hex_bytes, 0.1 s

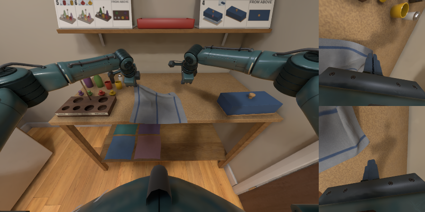R 140 306 564, 0 85 52, 1 -52 85, 0. L -144 318 555, 0 85 53, 0 -53 85, 2. Base. Head 0 41. Camera 471, 0 66 75, 100 0 0

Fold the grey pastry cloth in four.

800800800800800800FFF8007F57F9800800800FFB809800800800800
